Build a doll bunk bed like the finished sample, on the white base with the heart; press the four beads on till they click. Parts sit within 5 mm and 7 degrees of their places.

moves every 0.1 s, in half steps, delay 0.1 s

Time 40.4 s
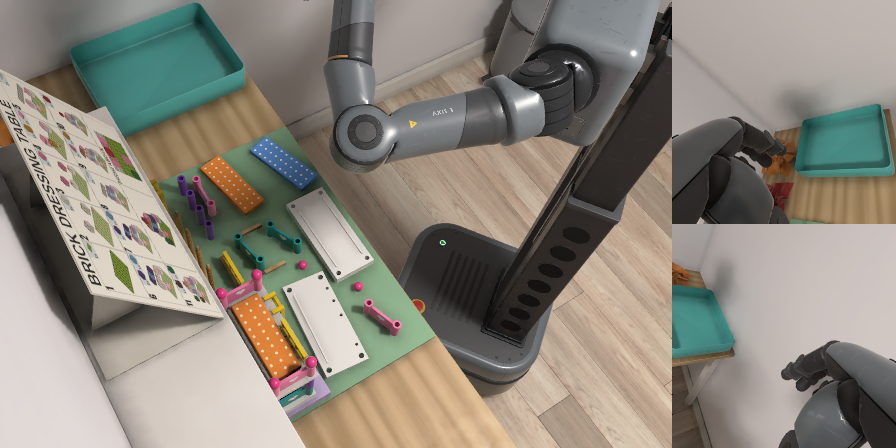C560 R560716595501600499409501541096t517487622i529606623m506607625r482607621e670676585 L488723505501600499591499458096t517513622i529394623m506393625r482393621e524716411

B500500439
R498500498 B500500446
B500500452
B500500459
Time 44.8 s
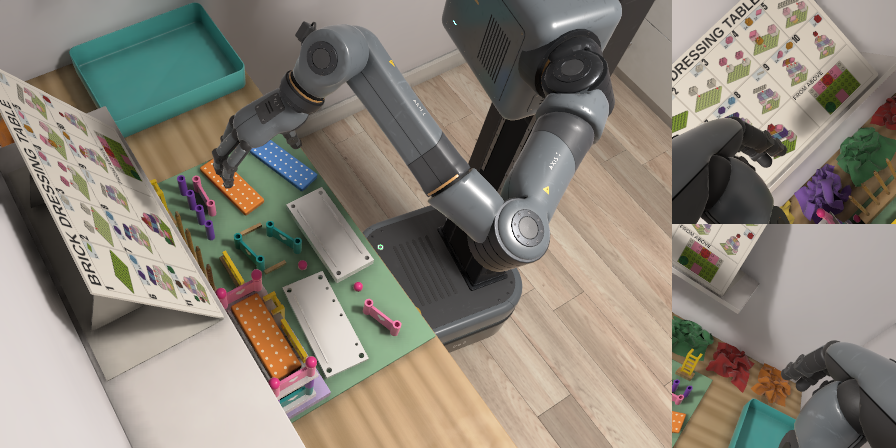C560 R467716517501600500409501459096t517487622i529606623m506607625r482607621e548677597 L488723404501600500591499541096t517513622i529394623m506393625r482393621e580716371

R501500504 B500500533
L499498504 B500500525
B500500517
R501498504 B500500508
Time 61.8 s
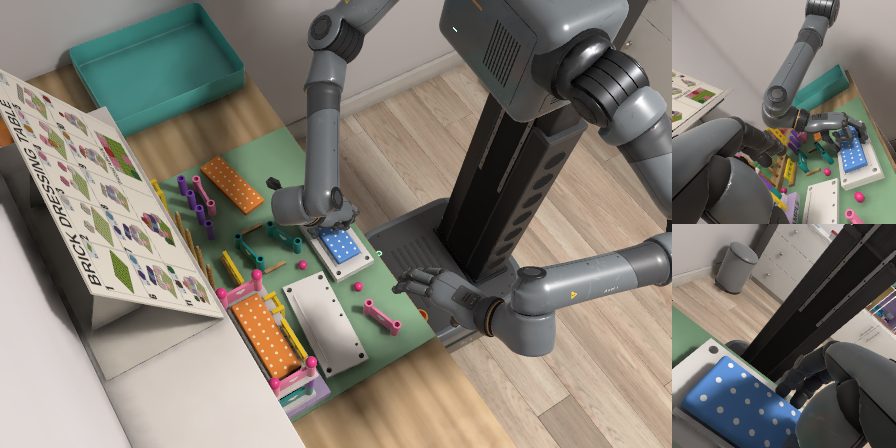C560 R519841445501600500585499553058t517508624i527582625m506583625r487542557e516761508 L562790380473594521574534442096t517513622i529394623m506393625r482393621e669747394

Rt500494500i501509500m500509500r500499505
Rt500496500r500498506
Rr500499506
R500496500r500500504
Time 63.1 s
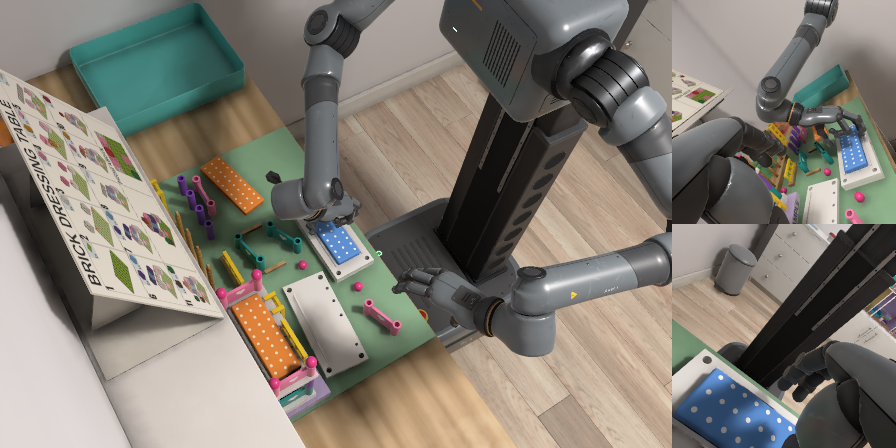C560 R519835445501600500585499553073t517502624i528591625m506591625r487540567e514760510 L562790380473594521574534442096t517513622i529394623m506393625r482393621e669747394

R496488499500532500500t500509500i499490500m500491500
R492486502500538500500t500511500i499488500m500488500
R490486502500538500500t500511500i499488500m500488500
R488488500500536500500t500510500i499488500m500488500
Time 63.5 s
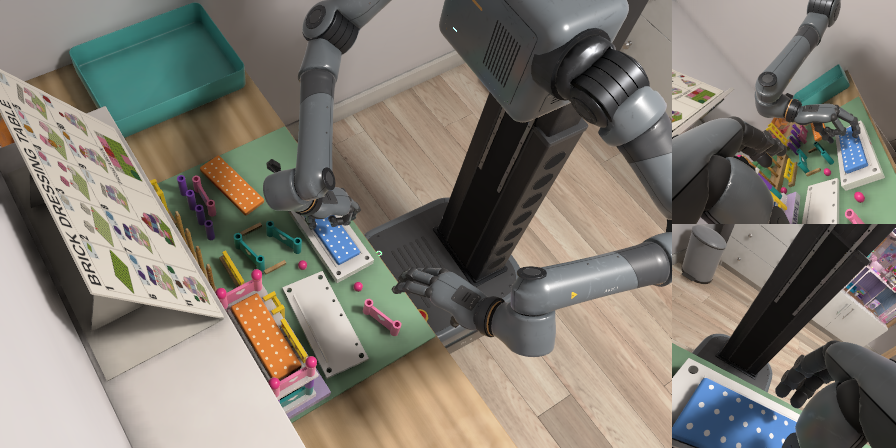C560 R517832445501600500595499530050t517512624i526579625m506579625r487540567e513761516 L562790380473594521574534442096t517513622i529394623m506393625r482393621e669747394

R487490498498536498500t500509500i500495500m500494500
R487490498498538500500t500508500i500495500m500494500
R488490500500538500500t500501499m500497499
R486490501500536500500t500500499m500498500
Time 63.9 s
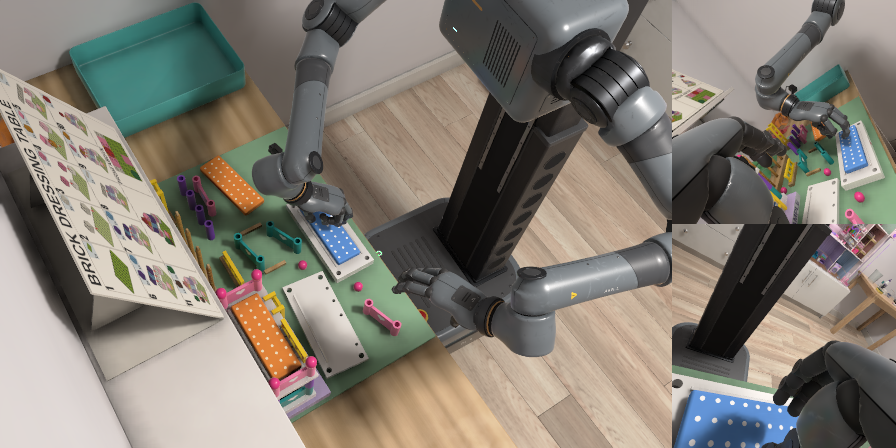C560 R514830445501600499600499502033t517522624i526571625m506571625r487540567e513763523 L562790380473594521574534442096t517513622i529394623m506393625r482393621e669747394

R486492501500536500500t500501500m500499500
R486492501500538500500t501507499i500497499m500497499r500500499
R488492500500538500500t500501501i500500499m500499500r500501500
R486492501500536500500t500501500i500499500r500501500
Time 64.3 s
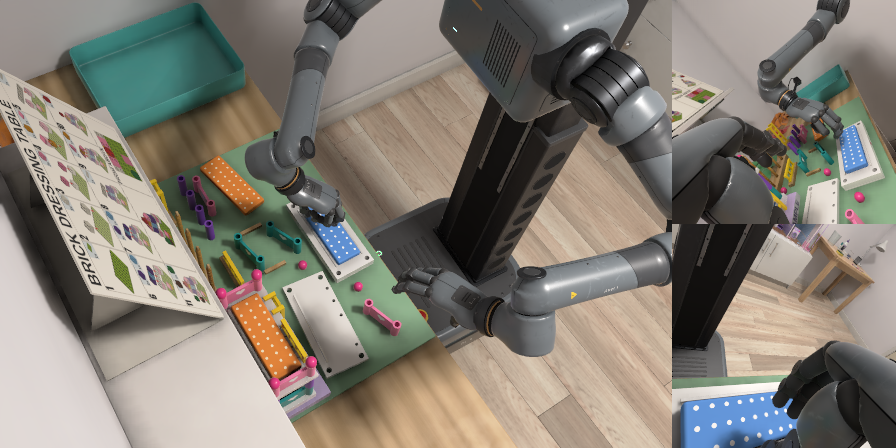C560 R512828445501600499597499478028t517524623i526569624m506569624r487540566e514764528 L562790380473594521574534442096t517513622i529394623m506393625r482393621e669747394

R486492501500536500500i500502501m500502501r500500501
R486494501500536500500m500501500
R485494499500536500500
R485494499498538500500
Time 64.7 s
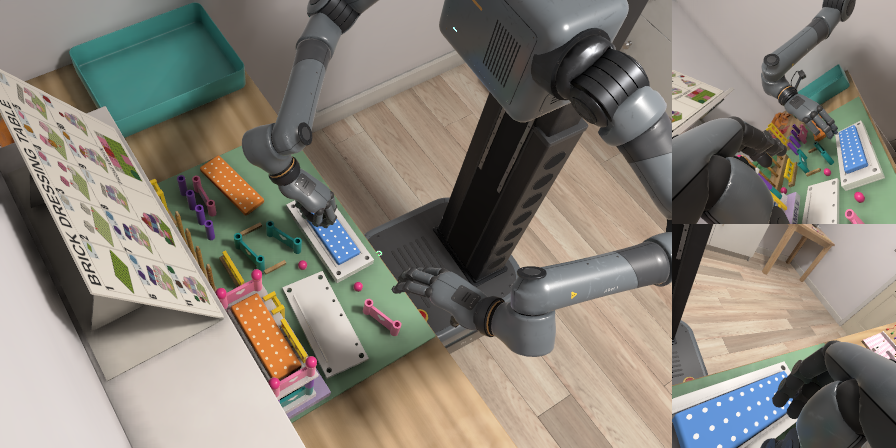C560 R509827445500600500588500452030t517524623i526570625m506570625r487540567e515766534 L562790380473594521574534442096t517513622i529394623m506393625r482393621e669747394

R484494501498538500500
R486494501500536500500
R486494501500536500500
R484494501500538500500
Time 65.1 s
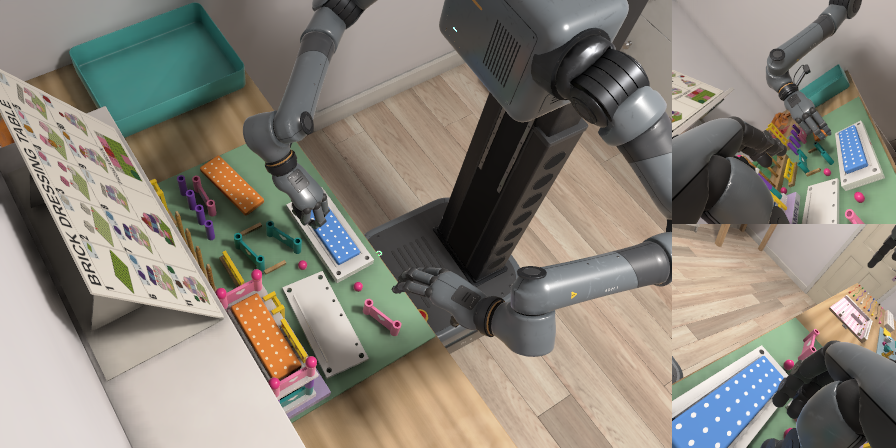C560 R505825445500600500571500430030t517524623i526570625m506570625r487540567e518768540 L562790380473594521574534442096t517513622i529394623m506393625r482393621e669747394

R484494501500538500500
R486496501500536500500
R485496499500536500500
R485496499500536500500
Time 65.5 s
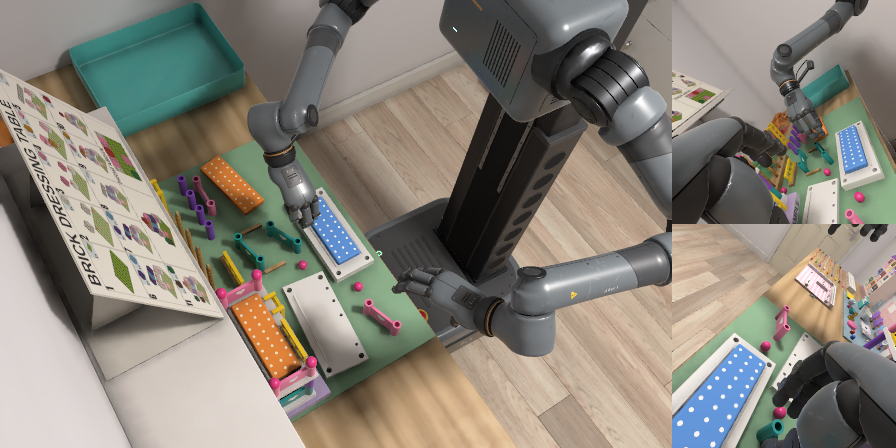C560 R502824445500600500549500413030t517524623i526570625m506570625r487540567e522770545 L562790380473594521574534442096t517513622i529394623m506393625r482393621e669747394

R485494499500536500500
R484496501500538500500
R486496501500538500500
R486496501500536500500
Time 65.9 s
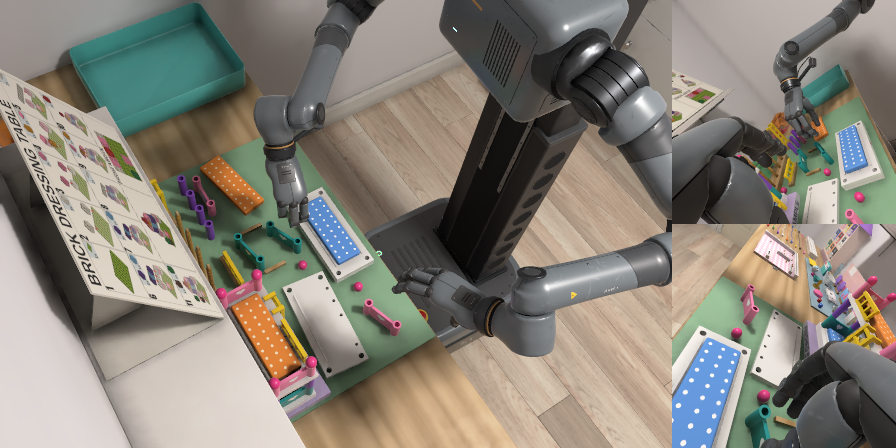C560 R498823445501600500519500402030t517524623i526570625m506570625r487540567e527773548 L562790380473594521574534442096t517513622i529394623m506393625r482393621e669747394

R484496499498536500500
R484498499500536500500
R484498499500538502500
R485498499500538502500
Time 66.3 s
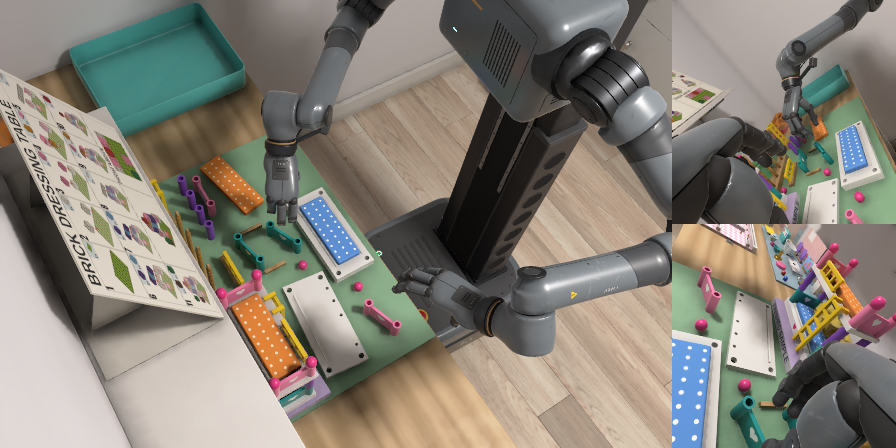C560 R494822445501600500491500400030t517524623i526570625m506570625r487540567e533776548 L562790380473594521574534442096t517513622i529394623m506393625r482393621e669747394

R486502501500536500500
R486502501500536500500
R486504501500536500500
R487508498500538500500
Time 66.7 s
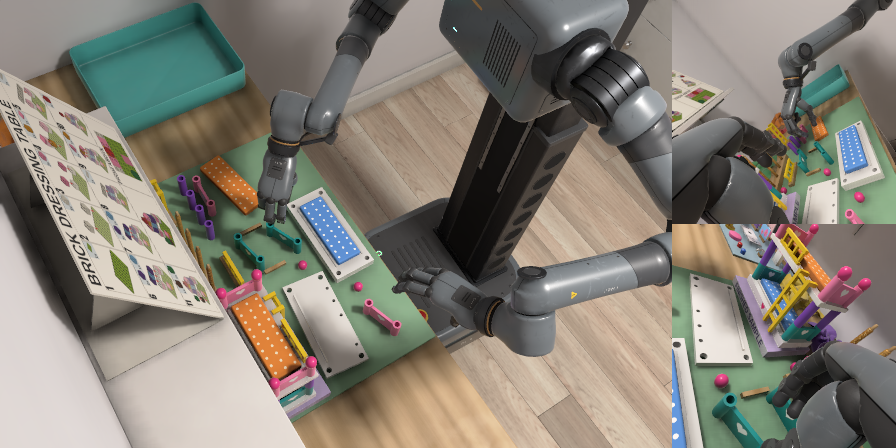C560 R491823445501600499464500407030t517524623i526570625m506570625r487540567e540780546 L562790380473594521574534442096t517513622i529394623m506393625r482393621e669747394

R492512500502534500500
R496508499500520502500
R498502500500508502500
hold
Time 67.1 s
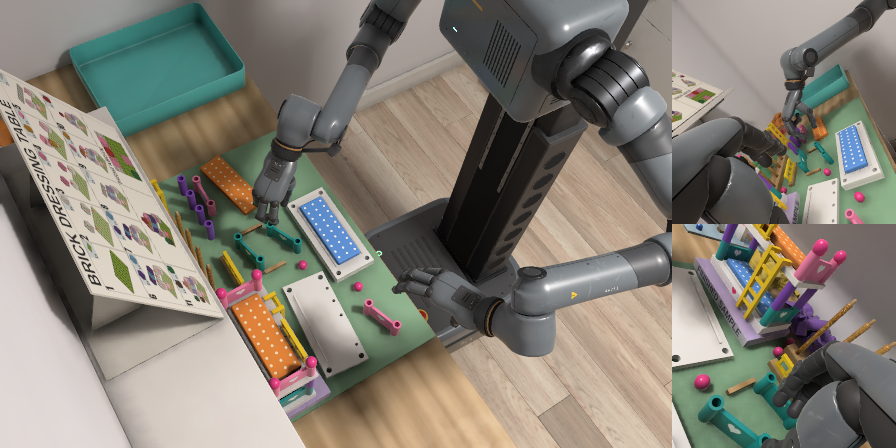C560 R490824445501600500449500414030t517524623i526570625m506570625r487540567e544782543 L562790380473594521574534442096t517513622i529394623m506393625r482393621e669747394

hold
R506516491
R513534481
R516548476
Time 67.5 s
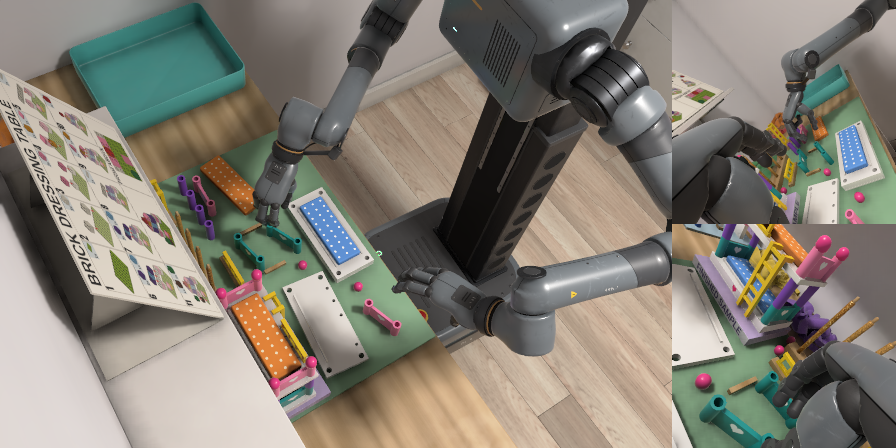C560 R491827444501600500449501414030t517524623i526570625m506570625r487540567e545782543 L562790380473594521574534442096t517513622i529394623m506393625r482393621e669747394

R514552479
R509550486
R503544493
R502536498
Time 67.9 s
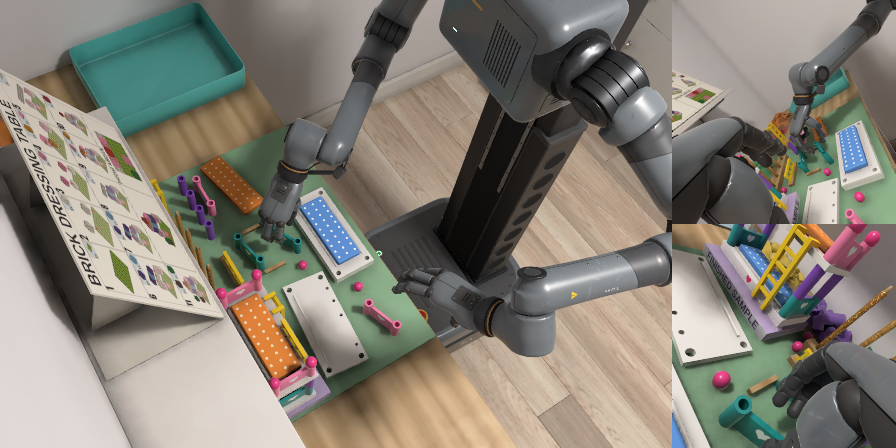C560 R493839440501600500449501414030t517524623i526570625m506570625r487540567e547783538 L562790380473594521574534442096t517513622i529394623m506393625r482393621e669747394

R502526500
hold
R500504502
hold
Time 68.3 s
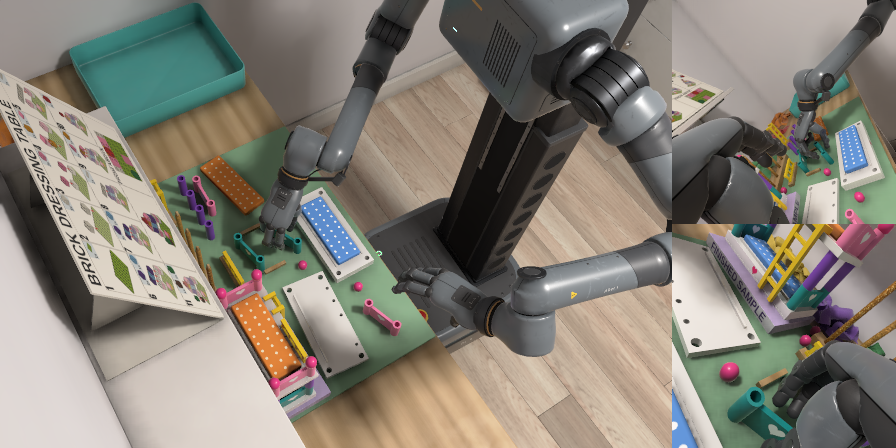C560 R493842439501600500449500414030t517524623i526570625m506570625r487540567e547783538 L562790380473594521574534442096t517513622i529394623m506393625r482393621e669747394

hold
Rt500502500i500496500m500497500
Rt500504500i499494500m500495500
Ri499494500m500495500
Rt500504500i499494499m500495500
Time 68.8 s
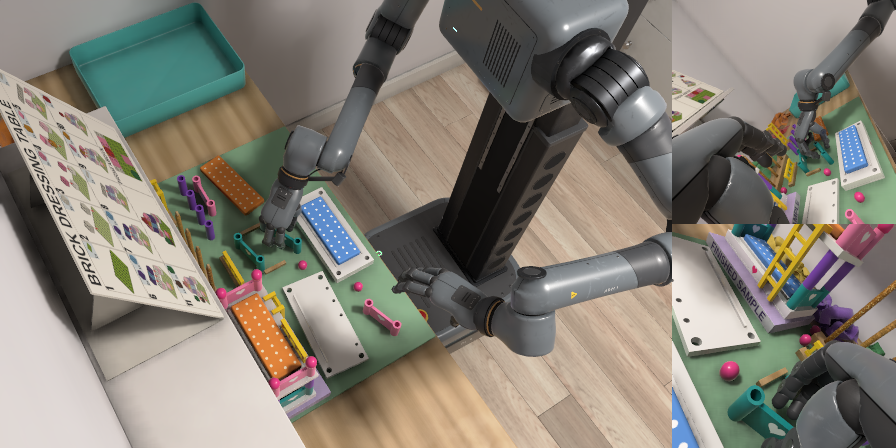C560 R493842440501600500449500414025t517525623i525567625m506568625r487540567e547783538 L562790380473594521574534442096t517513622i529394623m506393625r482393621e669747394

Rt500503500i499494499m500495500
Rt500503500i499494500m500495500
Rt500503500m500495500
Rt500504500i500496500m500495500
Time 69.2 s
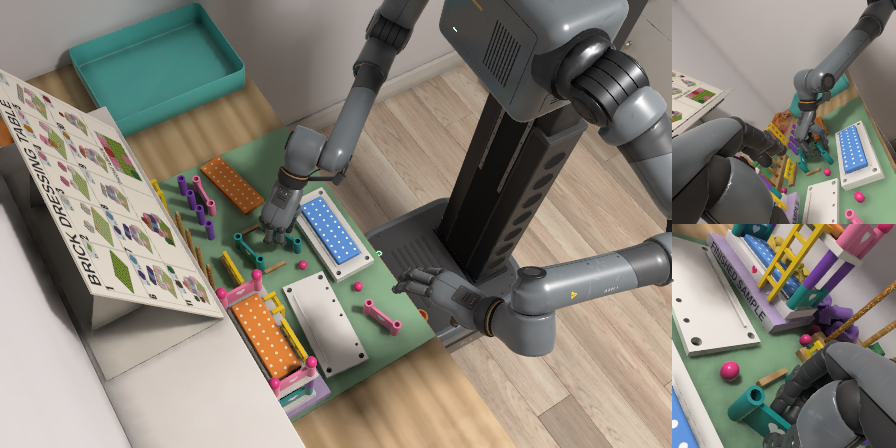C560 R493842440501600500449500414015t517529623i525560624m506561625r487540567e547783538 L562790380473594521574534442096t517513622i529394623m506393625r482393621e669747394

Rt500504500i499494500m500495500
Rt500504500m500495500
Rt500504500i500495500m500495500
Rt500501500i500498499m500499500
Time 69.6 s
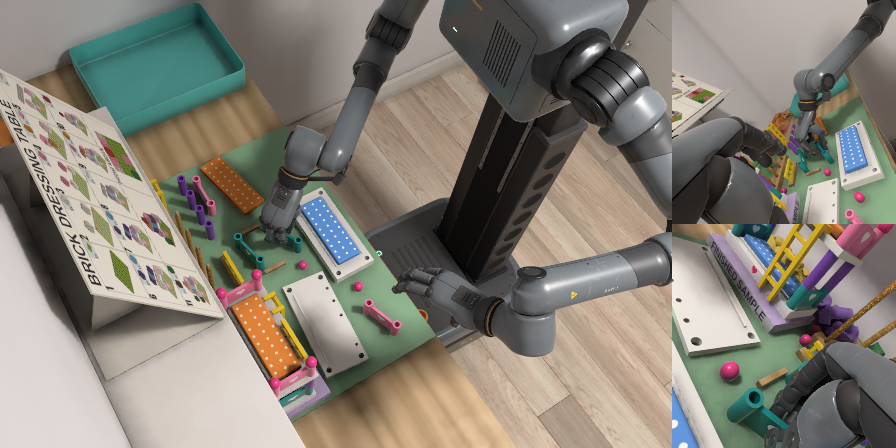C560 R493842440501600500449500414004t517534624i524554625m506555625r487540567e547783538 L562790380473594521574534442096t517513622i529394623m506393625r482393621e669747394

Rt501507498i500495498m500497498r500500498
R500500500t501515494i499492496m500495496r500500497
R500496500500498500500t502519493i499490496m500492495
R502484498500494500500r500500497
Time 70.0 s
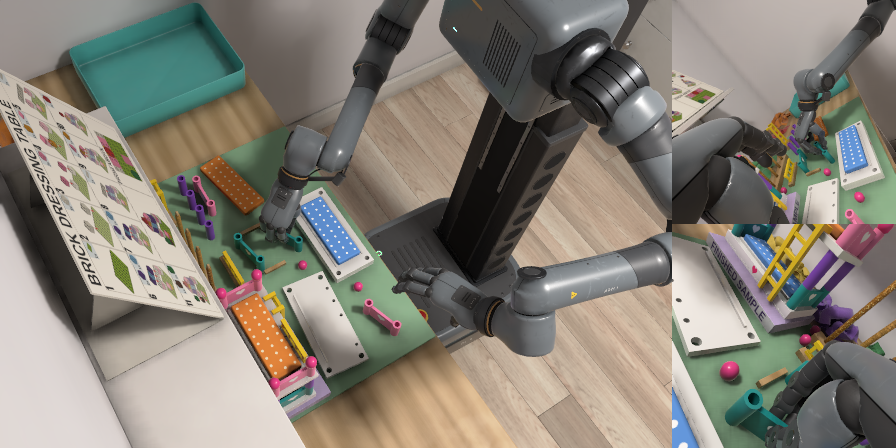C560 R493842440501600500449500414002t517535623i524553625m506553624r487540565e547783538 L562790380473594521574534442096t517513622i529394623m506393625r482393621e669747394

R504472497500490500500i499489496r500500497
R513462495500478500500r500500497
R525458491500468500500r500500497
R534462487500464500500
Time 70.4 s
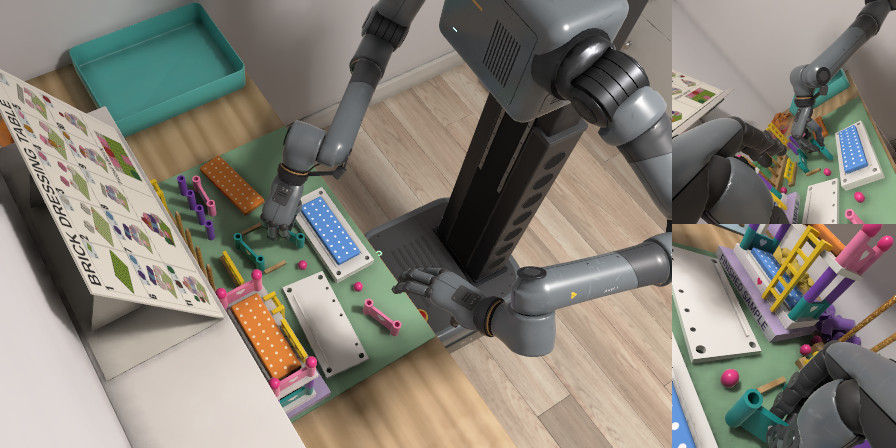C560 R495836439500600500460500408001t517536623i524553625m506553624r487540561e542782541 L562790380473594521574534442096t517513622i529394623m506393625r482393621e669747394

R542472484500462498500r500500497
R545480481500462498500
R549484480500462500500
R549488480500462500500m500493497r500501499
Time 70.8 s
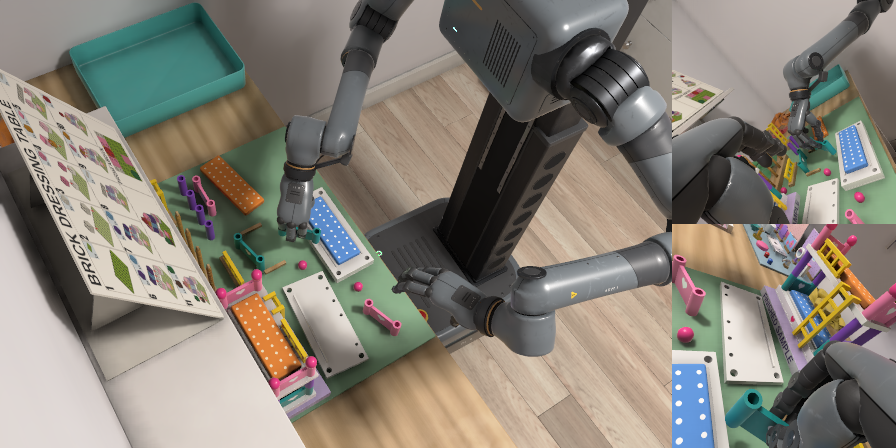C560 R504830435500600500487500401001t517536623i524553625m506553624r487540558e536779542 L562790380473594521574534442096t517513622i529394623m506393625r482393621e669747394

R551492480500462498500
R551496480500464498500
R549498480500464500500t503518494r500501499
R551500480500462500500
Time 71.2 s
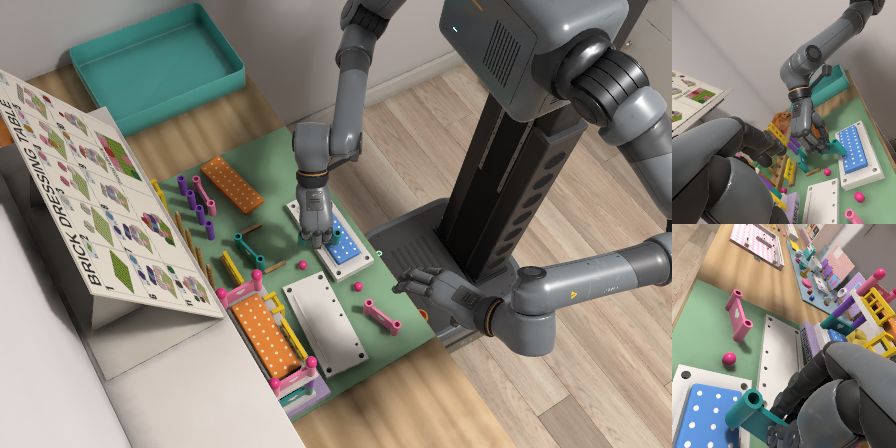C560 R516829431500600500515500401001t517535623i524552625m506553624r487541558e531777539 L562790380473594521574534442096t517513622i529394623m506393625r482393621e669747394

R551504480500462498500
R549508482500464498500
R547510482500464500500
R540516484500466500500
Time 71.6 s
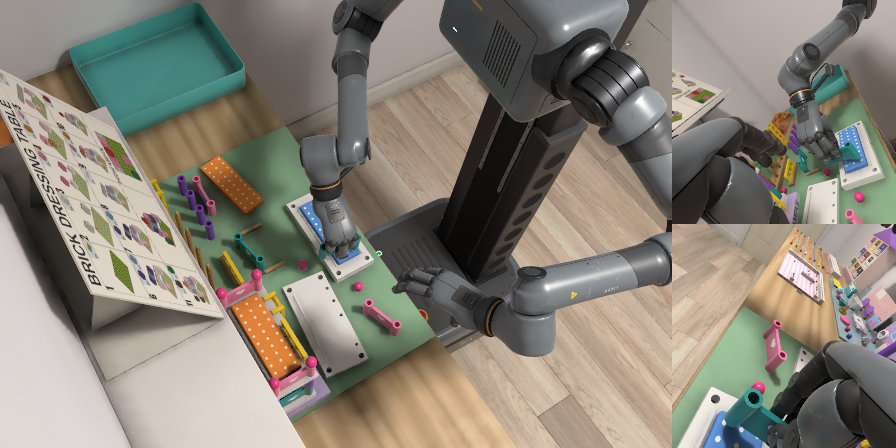C560 R527830426501600500542500409001t517536623i524553625m506553624r487542557e528775533 L562790380473594521574534442096t517513622i529394623m506393625r482393621e669747394

R530518486500472500500
R515514493500484500500
hold
hold
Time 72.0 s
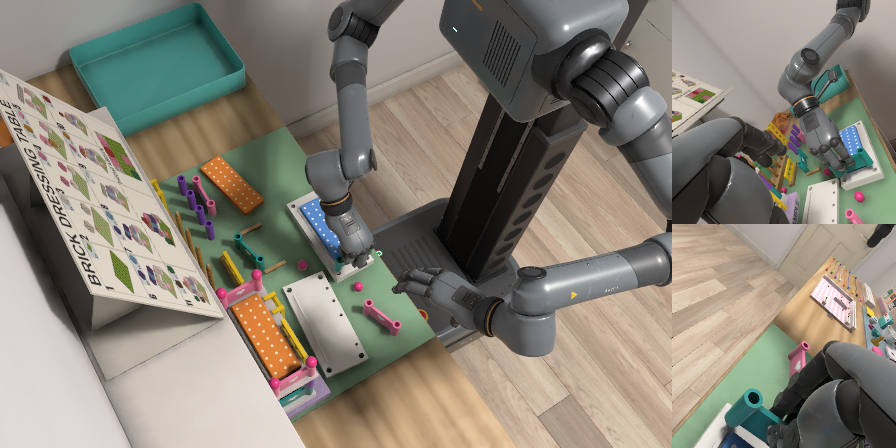C560 R532833424500600500557500418001t517536623i524553625m506553624r487542557e526774529 L562790380473594521574534442096t517513622i529394623m506393625r482393621e669747394

hold
hold
R500500500
R500504500497504496500
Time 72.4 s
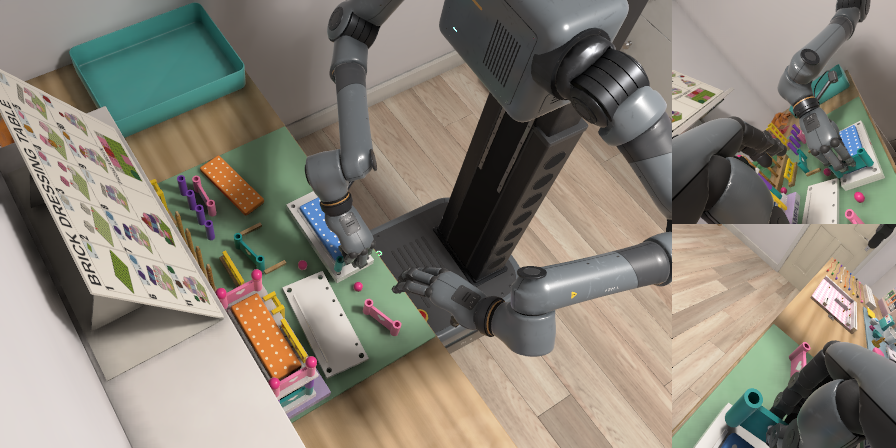C560 R532833424500600500557500418001t517536623i524553625m506553624r487542557e526774529 L562790380473594521574534442096t517513622i529394623m506393625r482393621e669747394

R500508500496506493500
R500510500496506493500
R500510500495506493500
R500510500
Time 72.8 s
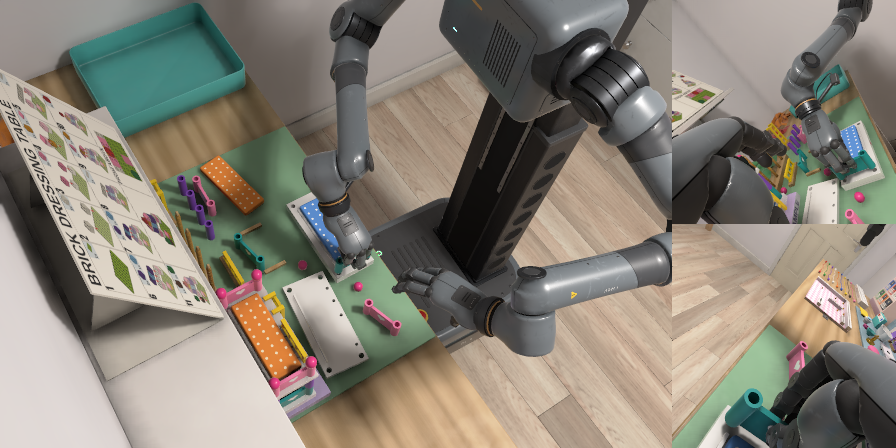C560 R532835424506600496553494415001t517536623i524553625m506553624r487542557e528775531 L562790380473594521574534442096t517513622i529394623m506393625r482393621e669747394

R500510500500502498500
R502508500
R500510500
hold
